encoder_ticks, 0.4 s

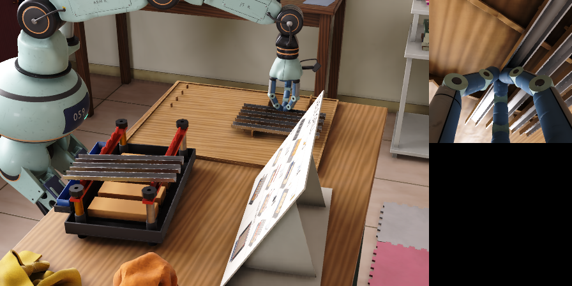R joints -9 60 39 -7 72 100, 660 91 818, 1 -9 -100, 3 -100 9, 0, tips 0 -10 147, 5 3 146, -6 4 146. Torso joints 211. Base. Camera 997 -1479 1585, -29 83 -48, 95 33 -1
1941,2733,2488,1967,2864,3185,0,0,-10,147,5,3,146,-6,4,146,211,0,0,2048

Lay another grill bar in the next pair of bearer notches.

1957,2653,2566,1966,2861,3164,16,0,10,135,-16,-10,128,16,-9,128,211,0,0,2048
